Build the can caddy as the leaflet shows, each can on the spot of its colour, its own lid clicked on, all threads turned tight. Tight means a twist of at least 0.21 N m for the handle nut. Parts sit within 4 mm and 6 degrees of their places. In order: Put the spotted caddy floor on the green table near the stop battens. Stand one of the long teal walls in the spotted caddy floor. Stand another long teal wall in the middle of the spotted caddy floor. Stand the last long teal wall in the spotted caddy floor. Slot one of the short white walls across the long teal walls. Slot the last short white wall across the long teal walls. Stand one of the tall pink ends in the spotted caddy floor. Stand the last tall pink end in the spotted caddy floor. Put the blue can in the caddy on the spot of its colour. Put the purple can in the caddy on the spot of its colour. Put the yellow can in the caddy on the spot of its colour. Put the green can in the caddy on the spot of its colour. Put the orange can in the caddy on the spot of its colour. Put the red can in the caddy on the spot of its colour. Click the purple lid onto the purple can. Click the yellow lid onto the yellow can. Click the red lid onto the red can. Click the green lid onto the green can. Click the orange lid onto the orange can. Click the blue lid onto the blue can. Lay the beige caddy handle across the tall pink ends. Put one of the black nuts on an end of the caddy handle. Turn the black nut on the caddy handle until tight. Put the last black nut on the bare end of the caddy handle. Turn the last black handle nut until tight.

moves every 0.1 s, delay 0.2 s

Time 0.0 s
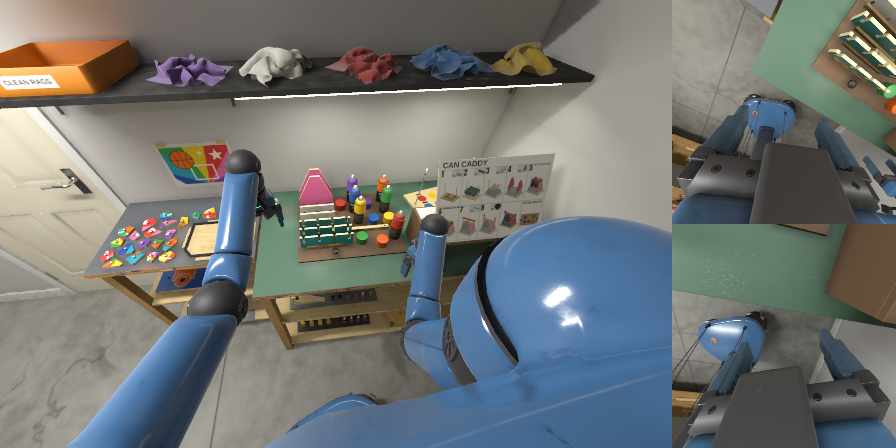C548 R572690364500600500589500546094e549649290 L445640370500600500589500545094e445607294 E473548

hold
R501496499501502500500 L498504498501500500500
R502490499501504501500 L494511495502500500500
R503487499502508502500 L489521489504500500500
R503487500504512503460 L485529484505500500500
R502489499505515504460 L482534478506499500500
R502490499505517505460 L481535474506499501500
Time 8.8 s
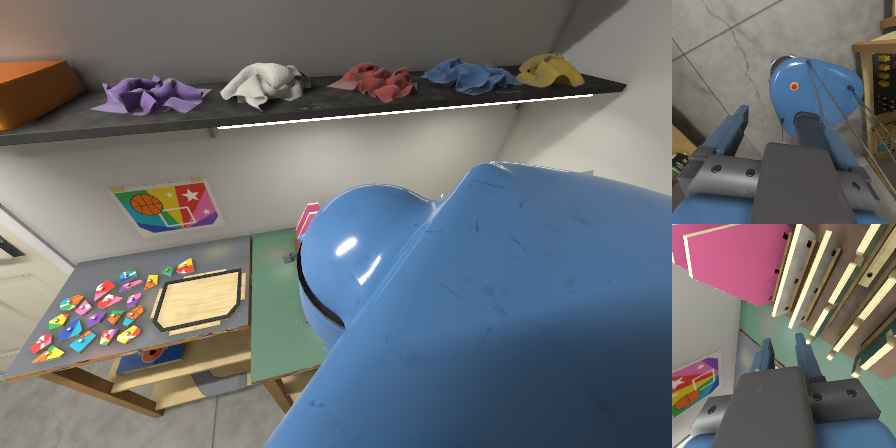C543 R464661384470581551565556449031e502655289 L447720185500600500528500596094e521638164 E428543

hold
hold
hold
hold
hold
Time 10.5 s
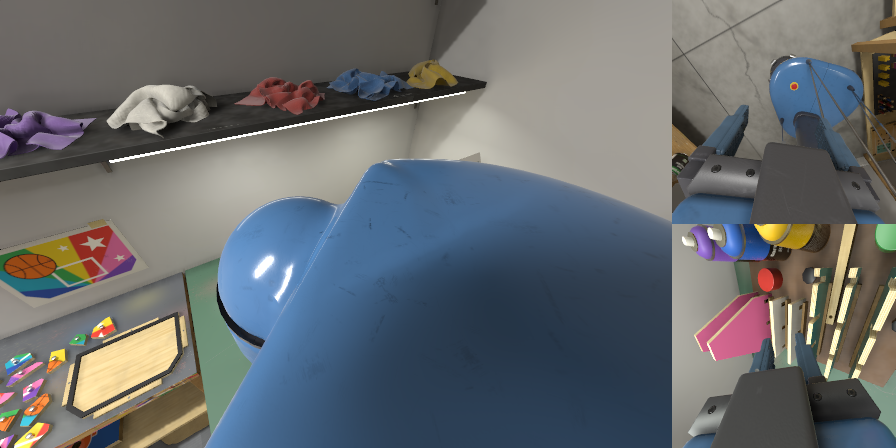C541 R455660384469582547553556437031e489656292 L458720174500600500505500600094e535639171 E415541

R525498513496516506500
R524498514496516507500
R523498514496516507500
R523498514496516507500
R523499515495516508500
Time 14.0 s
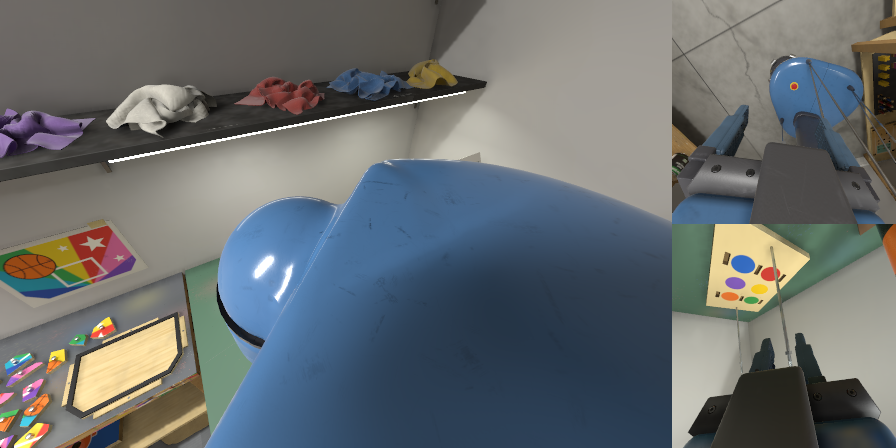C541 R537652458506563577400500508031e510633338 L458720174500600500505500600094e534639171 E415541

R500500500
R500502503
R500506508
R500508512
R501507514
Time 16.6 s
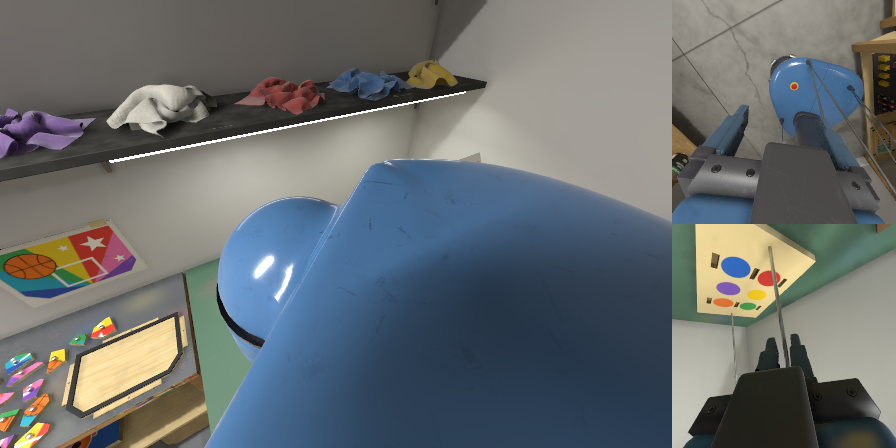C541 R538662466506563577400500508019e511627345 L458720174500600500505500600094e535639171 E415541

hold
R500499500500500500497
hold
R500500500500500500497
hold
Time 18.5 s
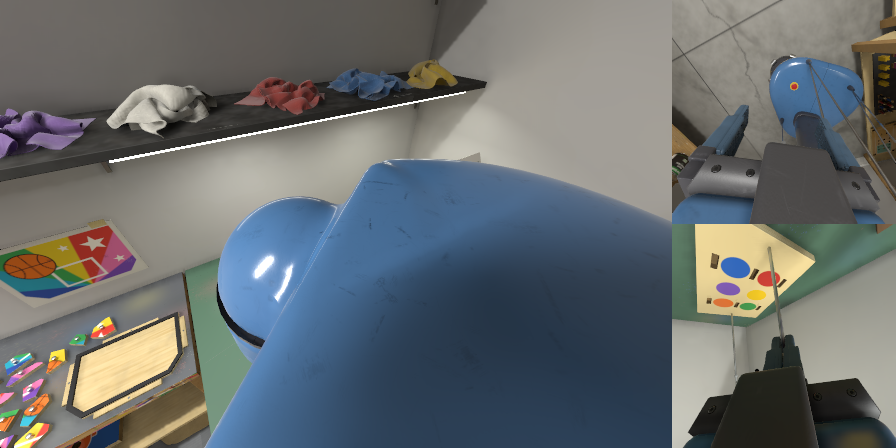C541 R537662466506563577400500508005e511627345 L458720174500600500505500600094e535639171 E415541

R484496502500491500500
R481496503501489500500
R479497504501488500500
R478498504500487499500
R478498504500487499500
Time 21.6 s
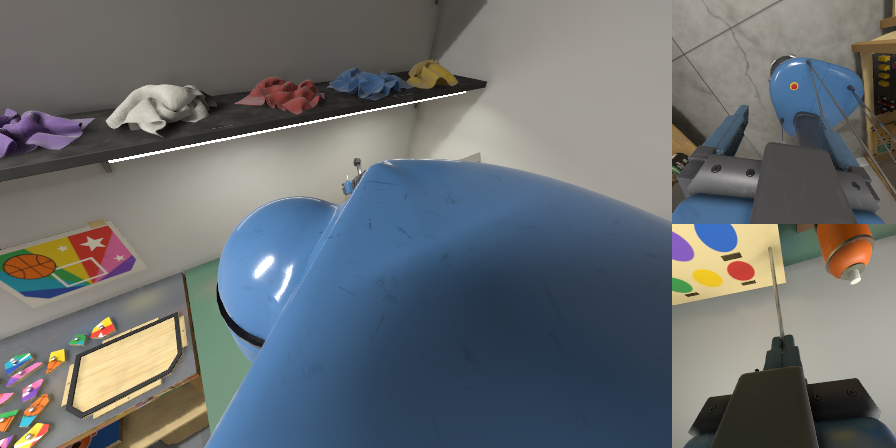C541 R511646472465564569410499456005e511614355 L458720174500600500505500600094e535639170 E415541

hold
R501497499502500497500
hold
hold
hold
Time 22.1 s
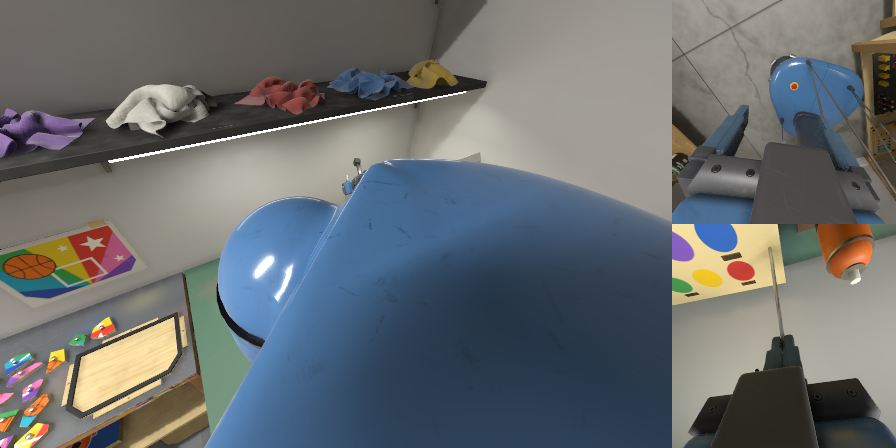C541 R511646472466564569410500456005e511614354 L458720174500600500505500600094e535639170 E415541

hold
R501496499
hold
R501496499
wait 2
R500492499
R499486499
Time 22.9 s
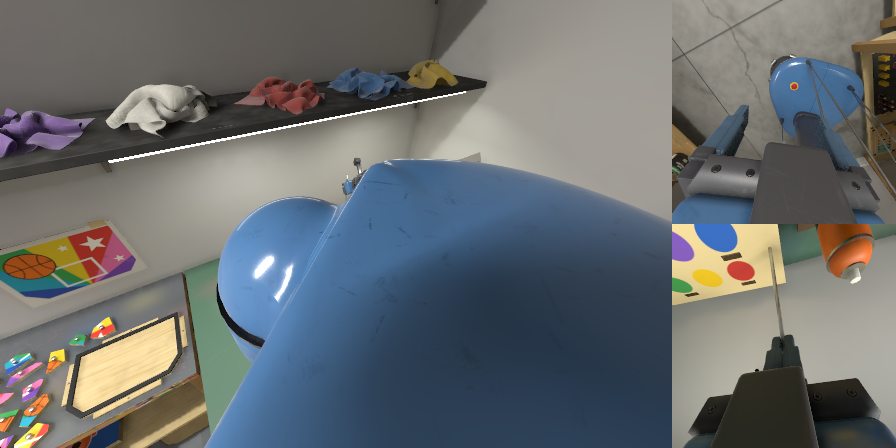C541 R511646472466564569410500456005e511614354 L458720174500600500505500600094e535639170 E415541

R499479499
R498473499
R498468499
R499464499
R499460498
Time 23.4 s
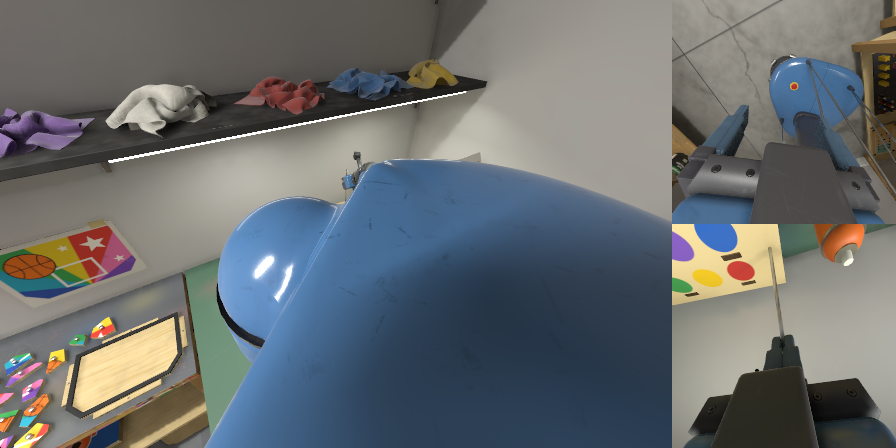C541 R510638472466564569410499456005e511613355 L458720174500600500505500600094e535639170 E415541

R498460497
R496462493
R494464490
R491471487502499498500
R489477484502498498500
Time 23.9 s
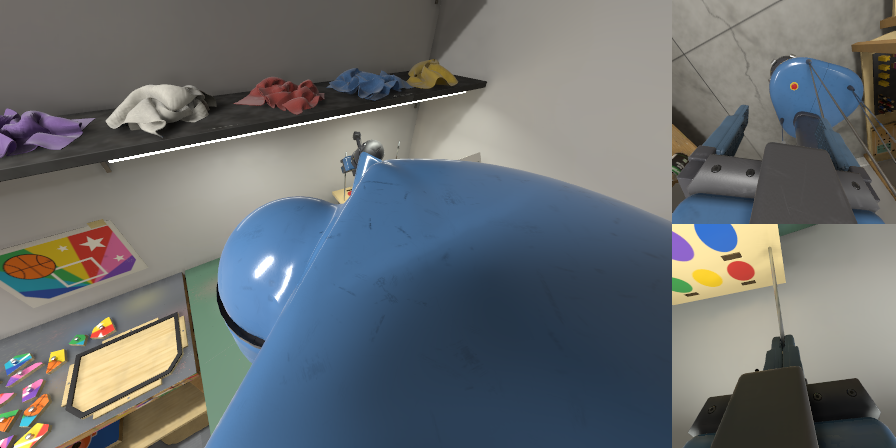C541 R508616470466564569410500456005e510609358 L458720174500600500505500600094e534639170 E415541

R486484481502498498500
R483489478502497498500
R479494475502496498500
R476497472502496498500
R474499471502496498500
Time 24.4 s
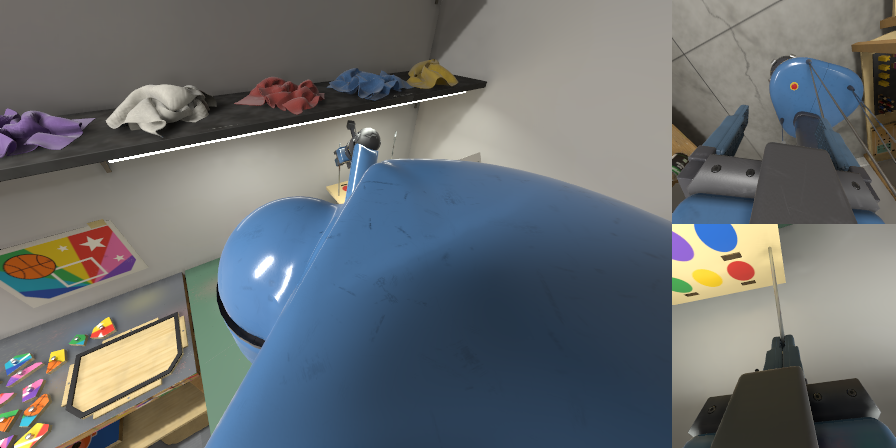C541 R501608462464564568412500453005e508613356 L458720174500600500505500600094e535639170 E415541

R473499472502496498500
R472498474502496498500
R473498474502496498500
R472498473501496498500
R472498473501496498500
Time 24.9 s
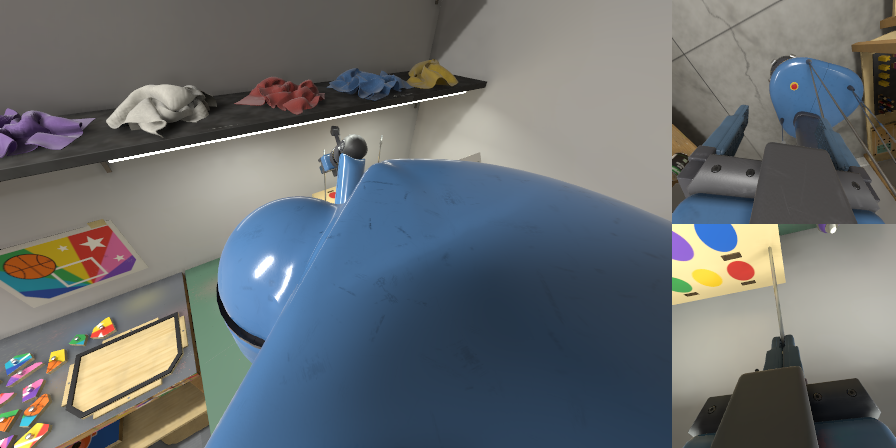C541 R487607447459564566415500447005e502623350 L458720174500600500505500600094e535639170 E415541

R472499474502497498500
R472499474502497498500
R472499474502496498500
R472498474502496498500
R472499474502496498500
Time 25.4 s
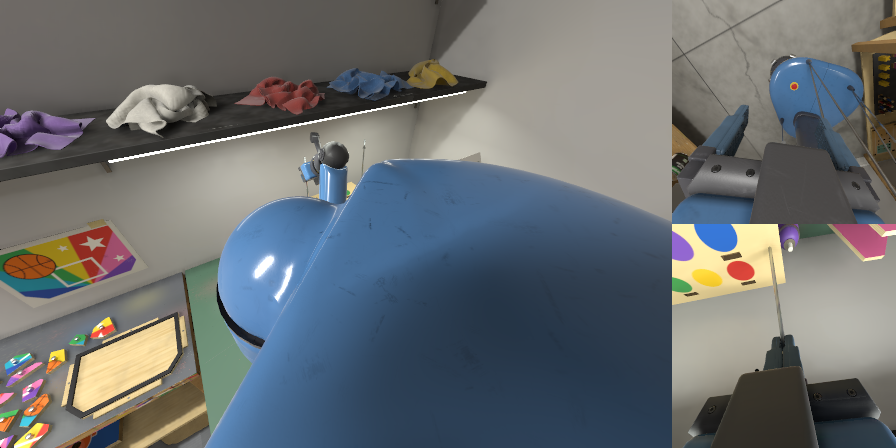C541 R470607431455564562419500442005e493631343 L458720174500600500505500600094e535639170 E415541

R472498475502496499500
R473498476502497499500
R474498477502497498500
R478499479502497498500
R483498483502497498500
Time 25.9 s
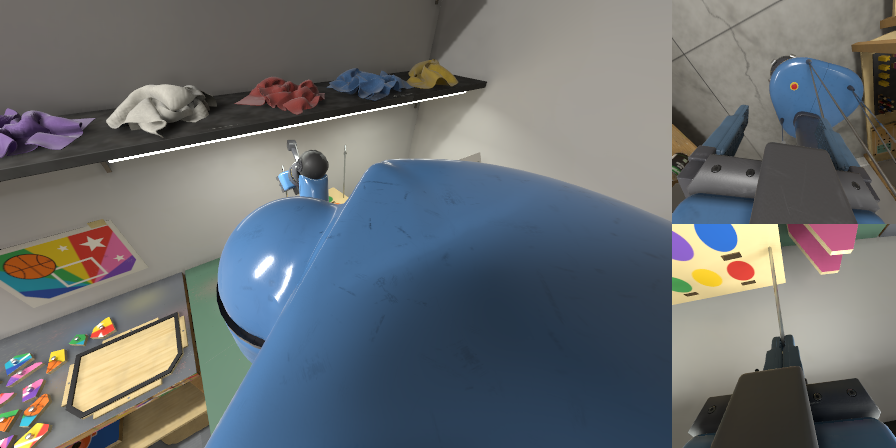C541 R455608419451564560422500437005e487635338 L458720174500600500505500600094e535639171 E415541

R488498488
R492498492502499498500
R497498496502499499500
R500497498
hold
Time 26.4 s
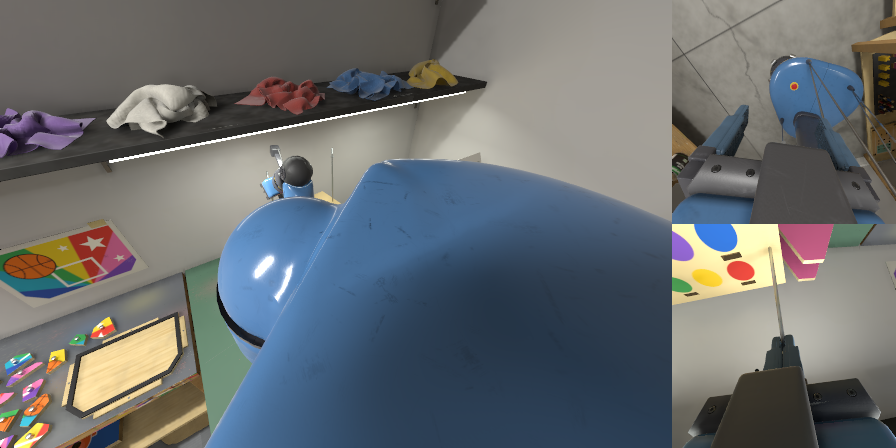C541 R446608411449564558425500434005e483638335 L458720174500600500505500600094e535639171 E415541

hold
B499500500
B493503502
B483508504
B472513507
B462517509
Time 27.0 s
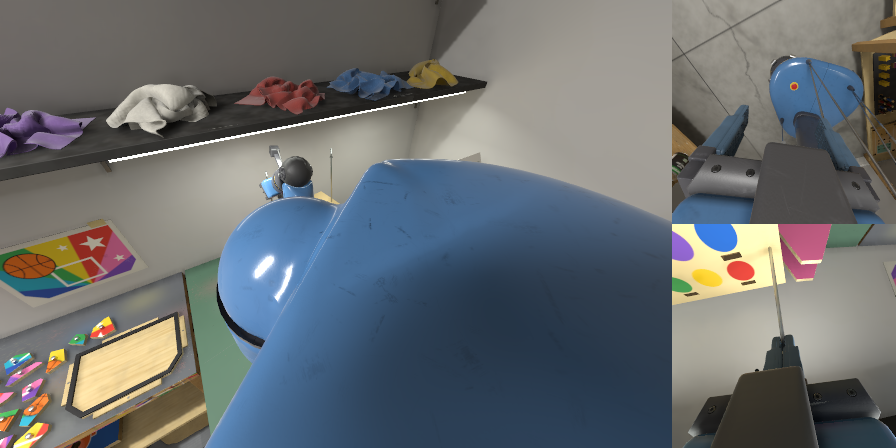C541 R446608411449564558425500434005e484638334 L459720174500600500505500600094e536639170 E415541

B455521511
B450523512
B449523513
B451522513
B456520512
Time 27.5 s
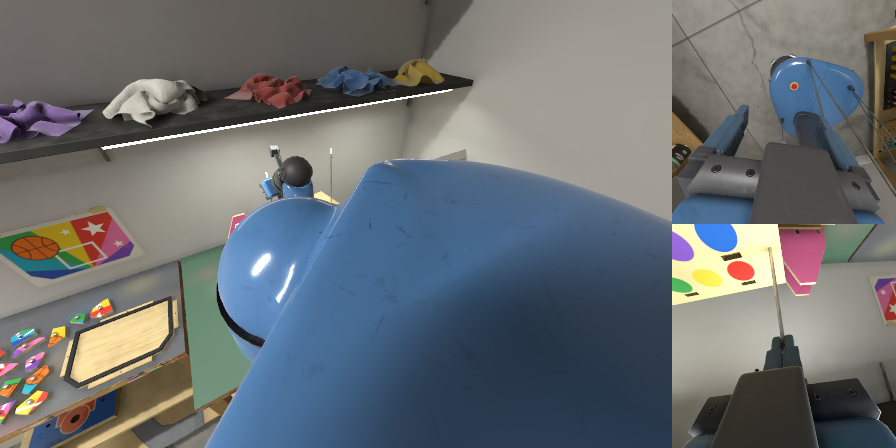C541 R446608411449564558425500434005e482638335 L458720174500600500505500600094e534639171 E415541

B462517510
B470514508
B481509505
B492504502
hold
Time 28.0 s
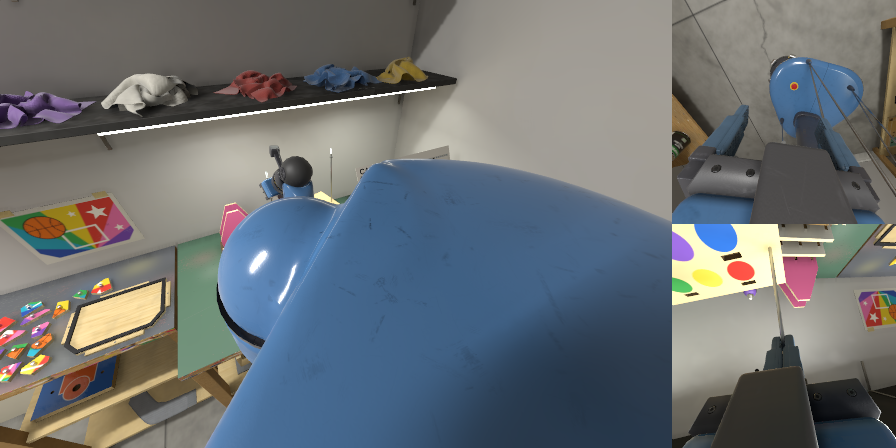C541 R446607411449564558425500434005e482638335 L458720174500600500505500600094e534639171 E415541

hold
hold
hold
hold
R503496497 B500500500 E502500
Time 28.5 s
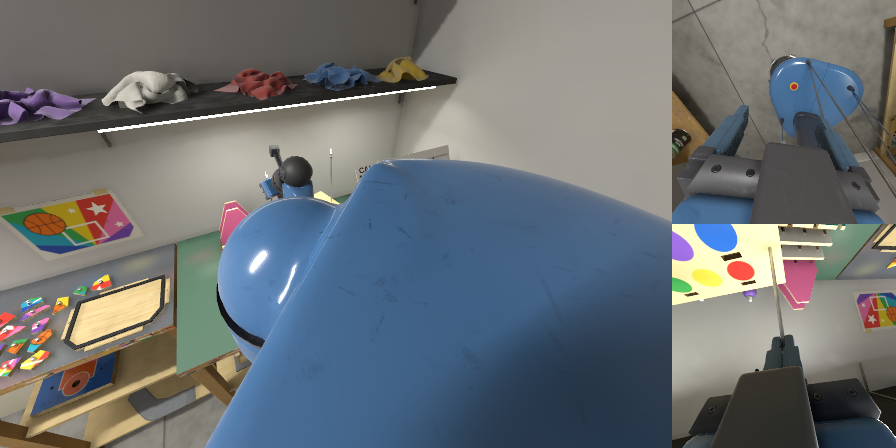C541 R446608411449564557425500434005e484638334 L459720174500600500505500600094e536639170 E415541

R500497498 E517505
E545514
E576525
E599532
E602533
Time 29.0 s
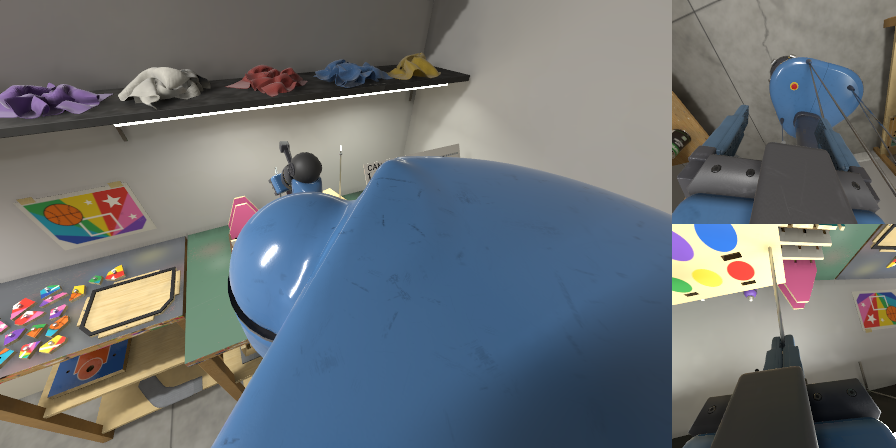C543 R459607415453564561421500439005e490637336 L455720177500600500512500599094e531638169 E419542

E586528
E554517
R500498499
hold
hold
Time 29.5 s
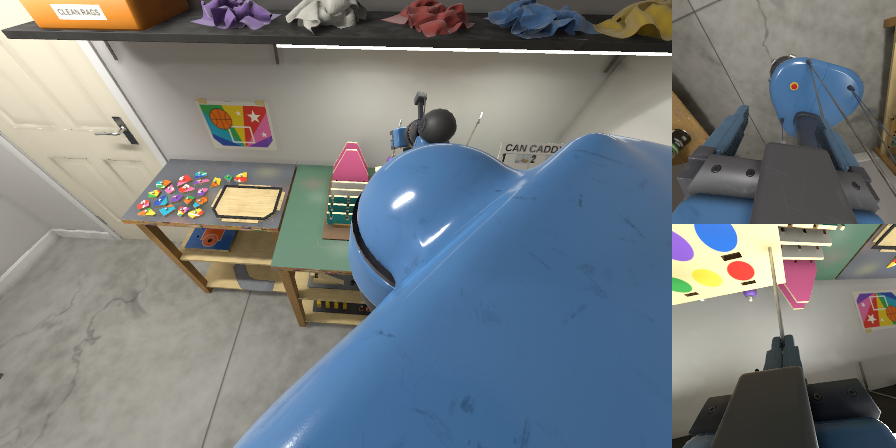C551 R550604414487564576402500483005e542634330 L437716205500600500556500583094e500635163 E446551

hold
hold
hold
R494497497501499497500
R488496496501498497500
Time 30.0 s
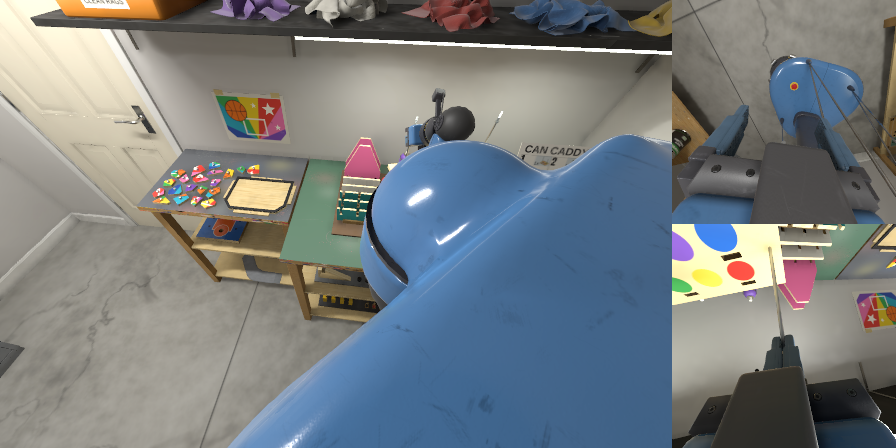C552 R556604412489564576401500486005e545633328 L436716207500600500559500581094e498635163 E448552

R480497496501496498500
R474498496501495498500
R467498496502493498500
R463499496501492497500
R461499495501491497500
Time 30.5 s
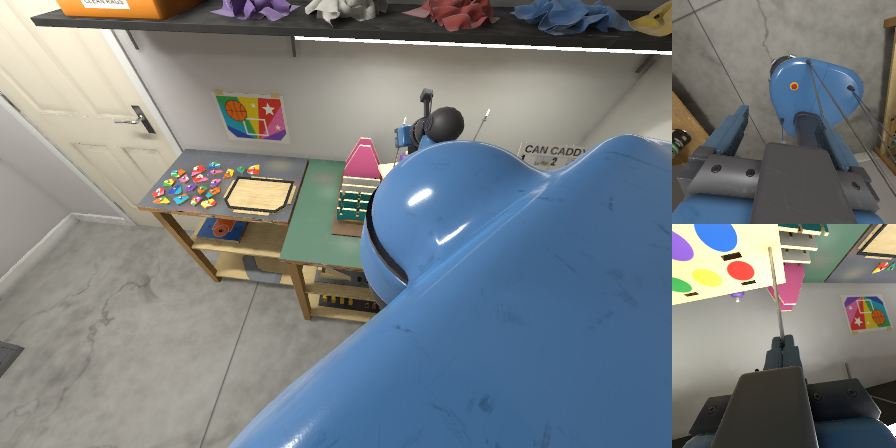C552 R546603411484563576402500480005e542634328 L436716207500600500559500581094e498635162 E448552

R461499494501491498500
R461500493501491498500
R461500493501490497500
R461501492501489497500
R461501490501489498500
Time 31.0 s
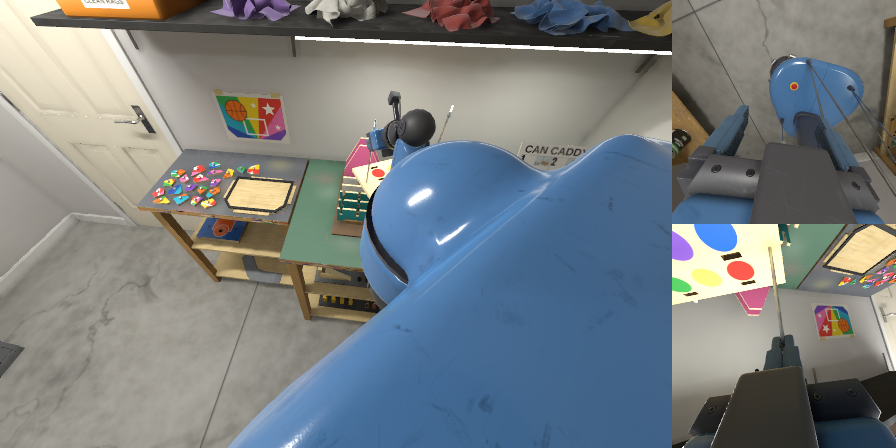C552 R524604409471564572407500463005e534636328 L436716207500600500559500581094e498635162 E448552

R462501488501489498500
R463502486502489498500
R463503484502488498500
R464503483501487498500
R467503481501487498500
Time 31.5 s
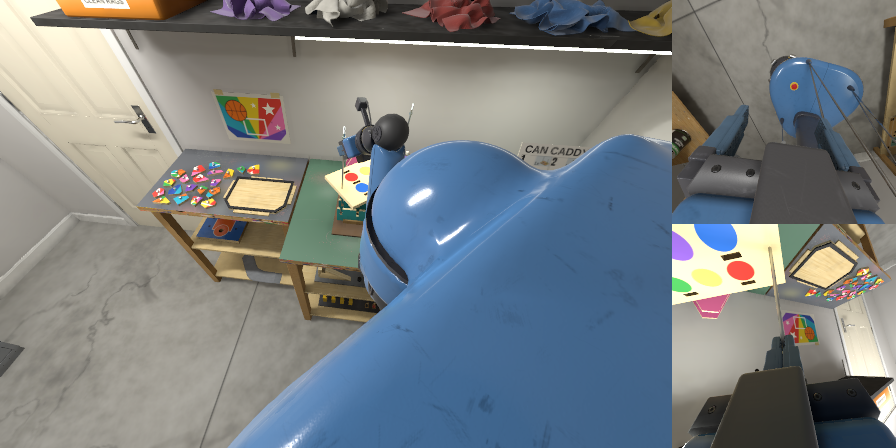C552 R502607403456563564417500444005e526638326 L436716207500600500559500581094e498635162 E448552

R469505480502487497500
R471506479502487498500
R473506478502487498500
R476508477502487498500
R478508478502487498500
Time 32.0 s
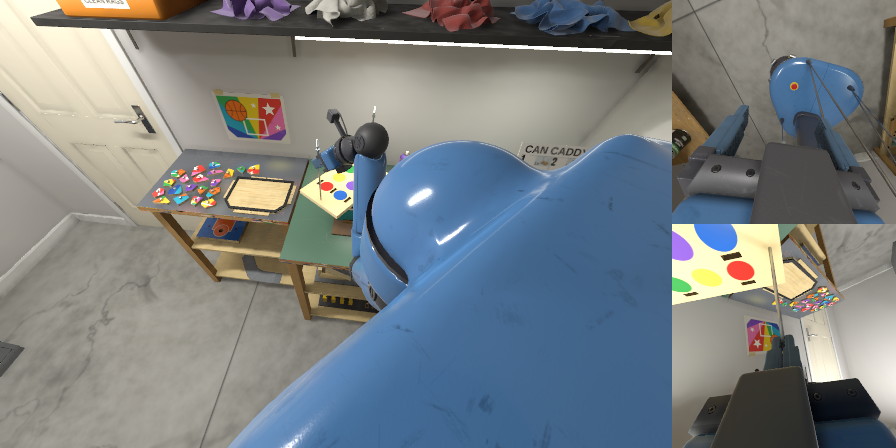C552 R482611391441564549436500423005e520641321 L436716207500600500559500581094e499635162 E448552

R480510478502487499500
R482512479502487499500
R484515479502487499500
R486516480502487499500
R488519481502487499500
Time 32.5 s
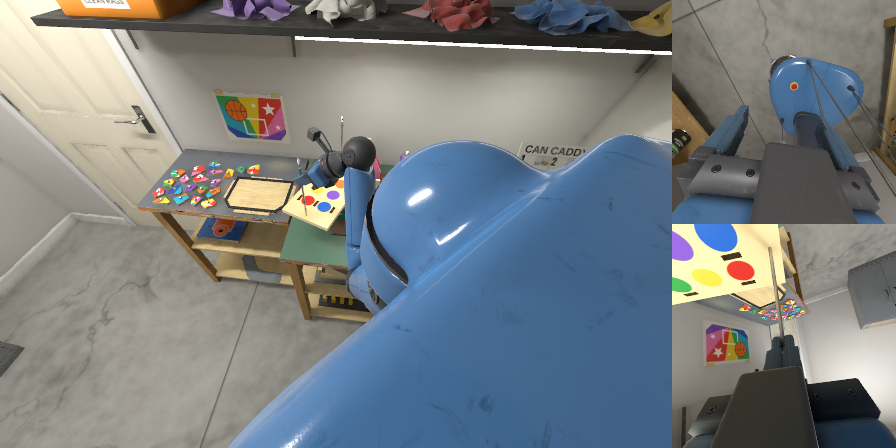C552 R471619379431564532458500409005e518645313 L437716207500600500559500581094e499635162 E448552

R489522482502487499500
R492526483502487499500
R495530485502488499500
R497533489501491499500
R499532493501495499500
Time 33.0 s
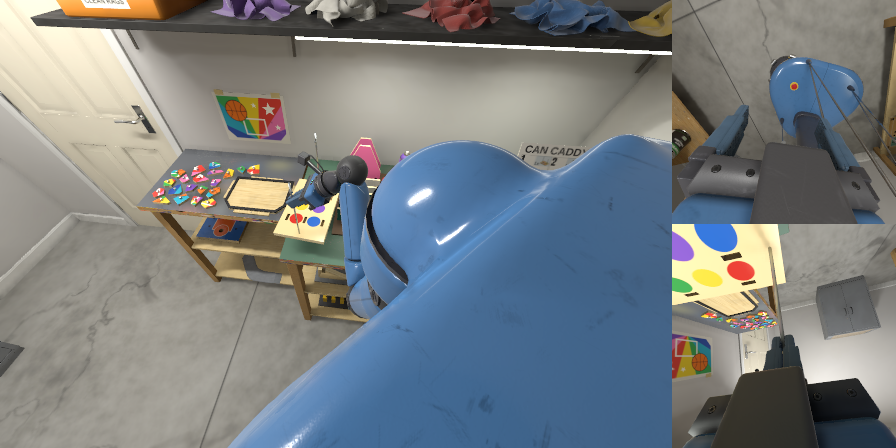C552 R465631371425564516479500402005e518648305 L437716207500600500559500581094e499635163 E448552

R502528496502498499500
R503523499
R503516500
R502510499
hold
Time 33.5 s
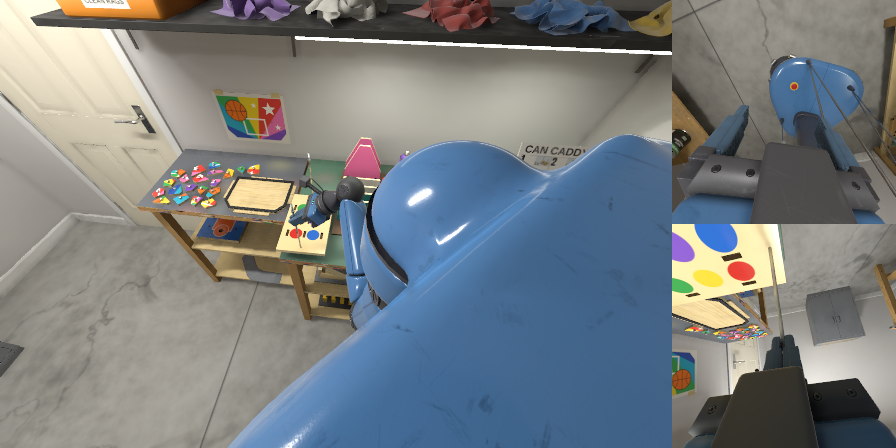C552 R465648368425565510486499401005e520650295 L437716207500600500559500581094e499635163 E448552

R501499500
hold
R500498500504500501500
hold
R501498499503500501500
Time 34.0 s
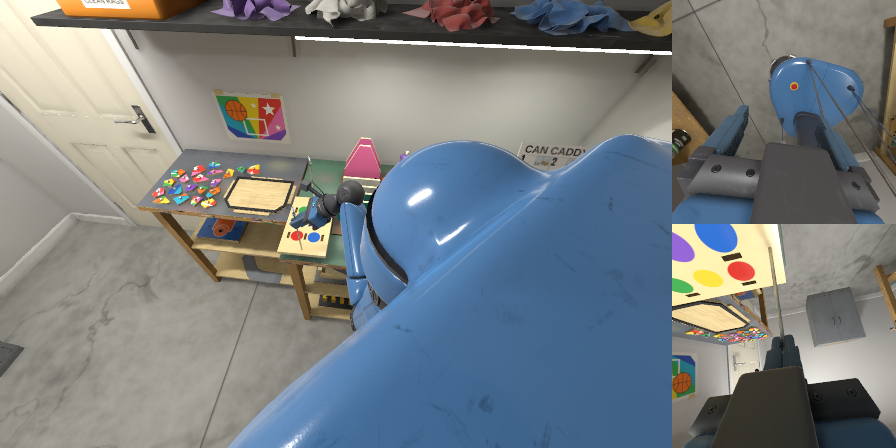C552 R465650368425565510486499401005e520651293 L437716207500600500559500581094e499635163 E448552

hold
hold
R500497500503500500500
hold
hold
R500498500
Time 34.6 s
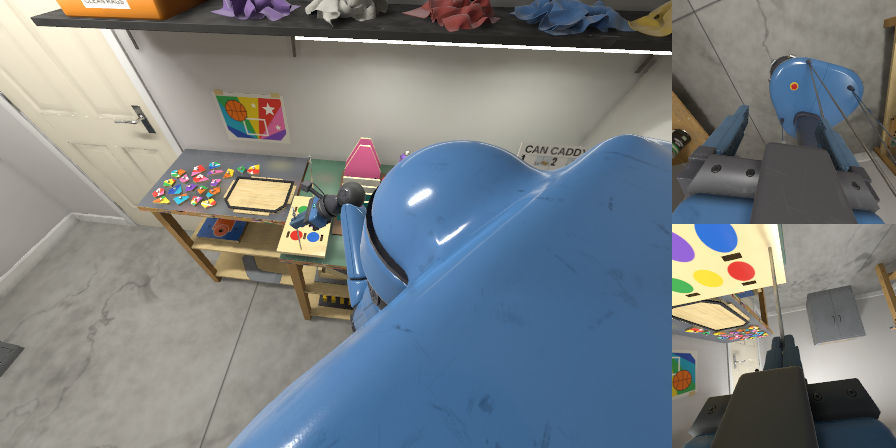C552 R465650368424564511486500401005e520651293 L437716207500600500559500581094e499635163 E448552

R500498500503500501500
hold
R501498500
hold
R501500500503500499500
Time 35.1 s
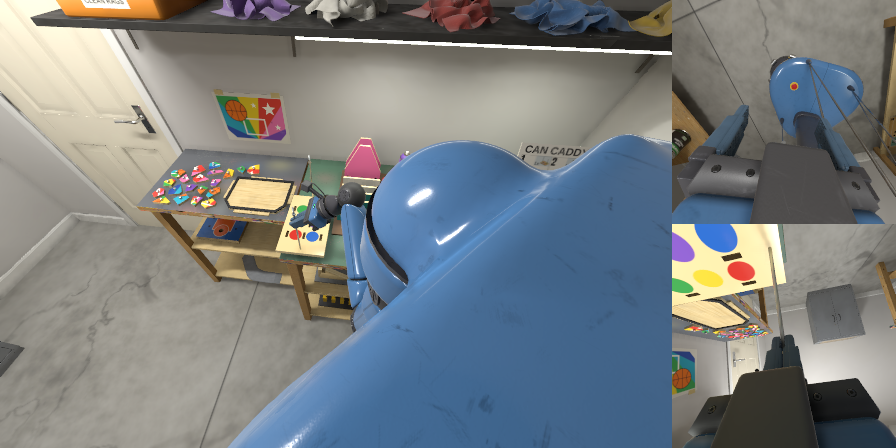C552 R465650368423563511486500401005e521651292 L437716207500600500559500581094e499635163 E448552

R501503501
R501506502
R502507502503500499500
R502507501
R501507500
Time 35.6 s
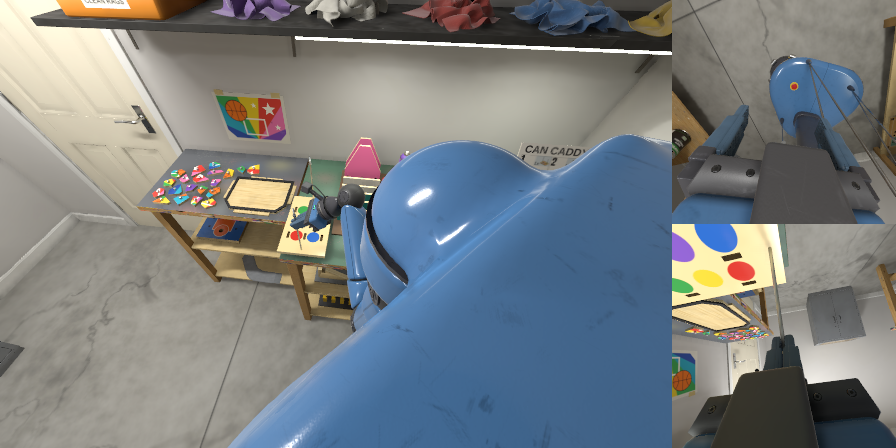C552 R465653369424564511486501401005e521651292 L437716207500600500559500581094e499635163 E448552

R500507500
R500506500
R501503500
R501501500
hold
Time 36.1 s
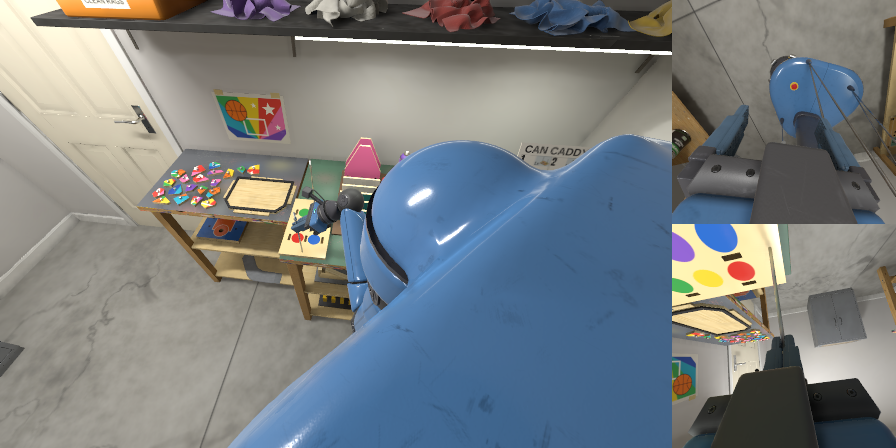C552 R465657369424564511486501401005e521651290 L436716208500600500559500581094e499635163 E448552

R500501500502500499500
hold
R500499500503500500500
hold
hold
hold
R501498500
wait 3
R501498499
hold
hold
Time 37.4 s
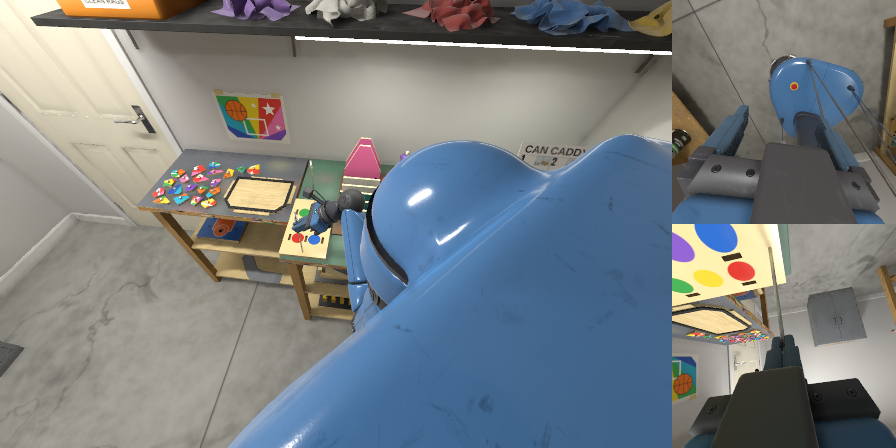C552 R466657369424564511486501401005e521651290 L437716207500600500559500581094e499635163 E448552

R500498500
R500499500500500500525
hold
R500500500
hold
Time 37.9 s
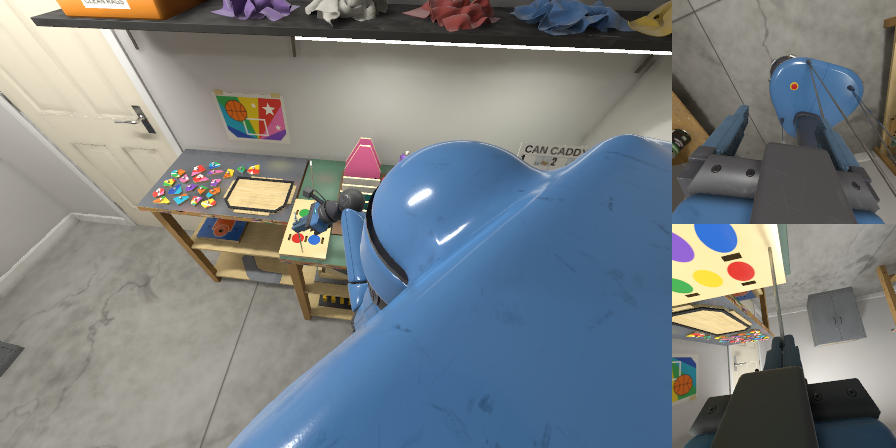C552 R466657369424564511486500401005e521651290 L436716208500600500559500581094e499635163 E448552

hold
hold
hold
R503497499499500499500
R507493499
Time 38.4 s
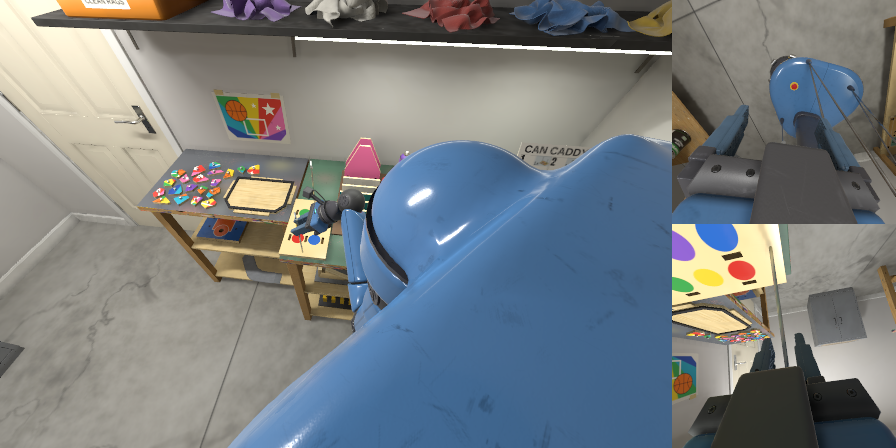C552 R466657370424564512486501401030e521651290 L436716208500600500559500581094e499635163 E448552

R512488499
R515484498
R515483498
R513484498
R507490499
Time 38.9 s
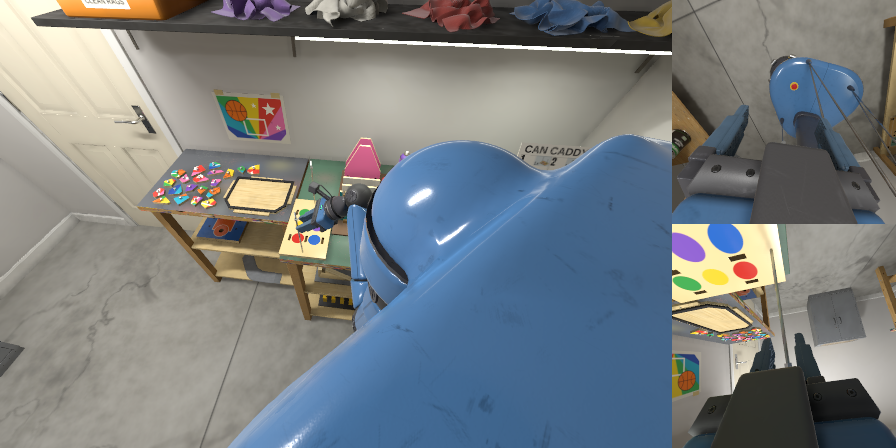C552 R472650369424564511486501401030e522651292 L436716208500600500559500581094e498635163 E448552

R502497500
hold
hold
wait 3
R500501500
hold
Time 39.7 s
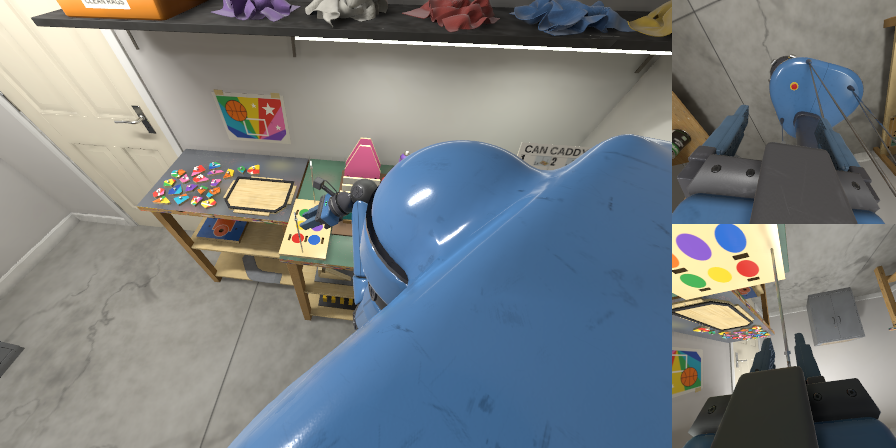C552 R474648368424565511486500401030e522651294 L436716208500600500559500581094e499635163 E448552

hold
hold
R501498499 L500498500
R501493499e500493499 L500493500e500493500
R500485500e500485499 L500485500e500485500
R500479500e500480500 L500479500e500480500
